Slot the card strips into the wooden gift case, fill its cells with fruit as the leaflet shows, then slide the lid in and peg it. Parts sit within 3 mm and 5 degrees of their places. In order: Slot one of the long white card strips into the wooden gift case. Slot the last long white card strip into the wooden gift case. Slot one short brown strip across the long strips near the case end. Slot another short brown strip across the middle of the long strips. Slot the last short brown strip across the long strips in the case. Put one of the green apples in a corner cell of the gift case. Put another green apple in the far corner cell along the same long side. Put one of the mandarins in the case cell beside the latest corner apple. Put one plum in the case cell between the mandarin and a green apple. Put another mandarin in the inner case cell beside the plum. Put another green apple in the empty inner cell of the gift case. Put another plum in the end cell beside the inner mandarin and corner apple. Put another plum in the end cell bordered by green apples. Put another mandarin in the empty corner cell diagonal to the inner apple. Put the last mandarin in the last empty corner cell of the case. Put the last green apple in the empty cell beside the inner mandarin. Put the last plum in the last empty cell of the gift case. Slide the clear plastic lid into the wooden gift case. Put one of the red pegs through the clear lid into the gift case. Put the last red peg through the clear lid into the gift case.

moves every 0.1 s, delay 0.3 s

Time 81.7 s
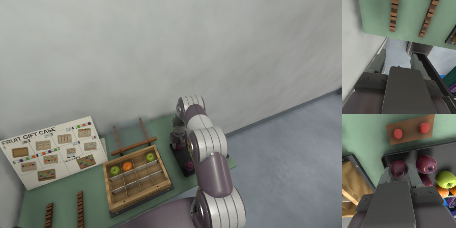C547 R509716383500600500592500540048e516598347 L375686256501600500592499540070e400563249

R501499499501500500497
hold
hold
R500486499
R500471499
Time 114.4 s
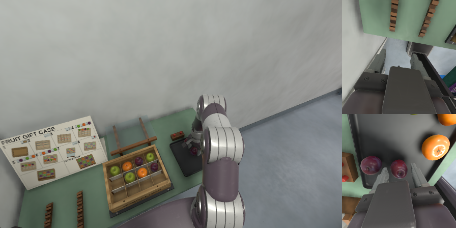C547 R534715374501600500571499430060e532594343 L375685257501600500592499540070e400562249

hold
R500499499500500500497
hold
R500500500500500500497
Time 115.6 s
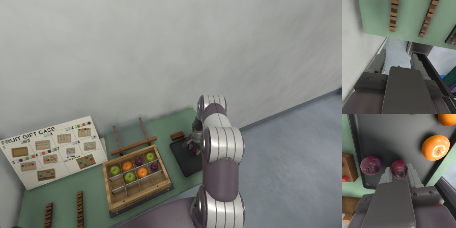C547 R534715374500600500571500430045e533594343 L375685256501600500592499540070e400562249

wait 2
R501499500
R501497500
R501486499
R500473499
R498459498
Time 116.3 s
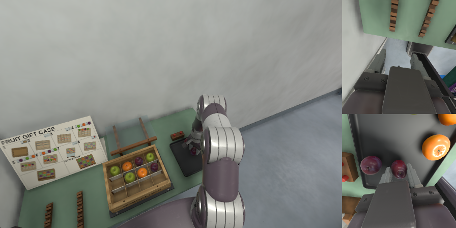C547 R534715374501600500571500430043e533594343 L375685256501600500592499540070e400562249

R493452495
R479459489
R465472483
R455486479
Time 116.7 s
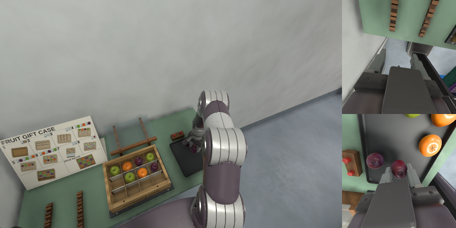C547 R533706373501600501571500430043e532586340 L375685256501600500592499540070e399562249

R451495477
R450500476499500501500
R451501476
R450500475
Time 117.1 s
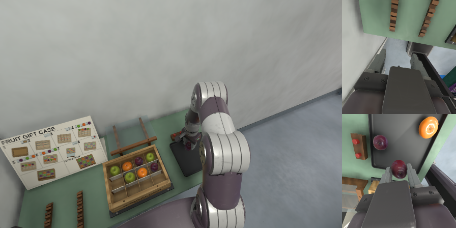C547 R521693368501600501571500430043e524574333 L375685257501600500592499540070e400562250

R451500476
R450500476
R450500477
R450500477499500501500
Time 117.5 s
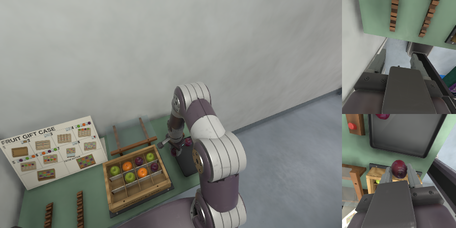C547 R500693359501600501571500430043e511573328 L375685257501600500592499540070e400562249

R450501477
R451500477
R450500476
R450500476
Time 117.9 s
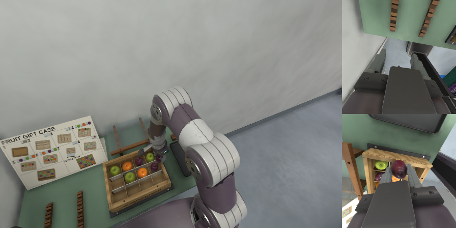C547 R480693349501600501571500430043e497573322 L375685257501600500592499540070e400562249

R450500477
R450500477
R450500477
R450500477
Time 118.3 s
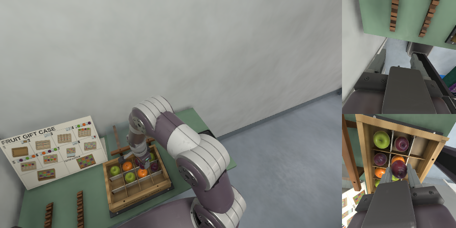C547 R459694340501600501571500430043e485576316 L375685257501600500592499540070e400562250

R452500477
R461500481
R471500486
R485500492
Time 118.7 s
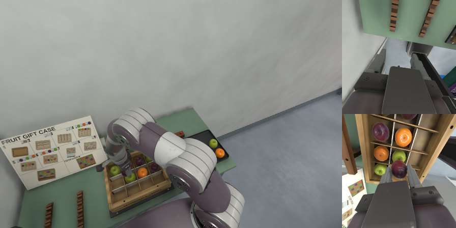C547 R438694331501600500571499430043e474581308 L376685257501600500592499540070e400562250

R495499497
hold
hold
hold
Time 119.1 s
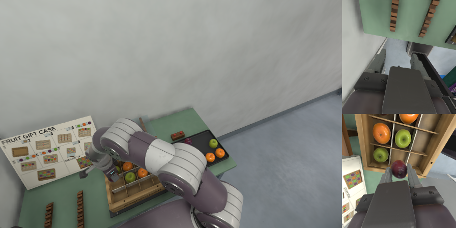C547 R426694325501600500571500430043e469585304 L376685257501600500592499540070e400562250

hold
hold
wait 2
R502511501
R503524501
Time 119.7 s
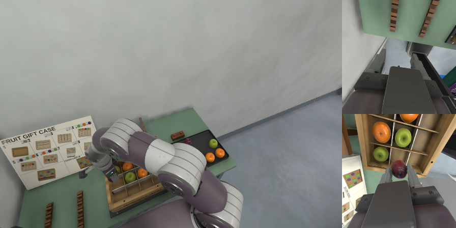C547 R425694325500600500571500430043e468585304 L376685257501600500592499540070e400562250

R503535501
R502537500
R502530500
R502519499
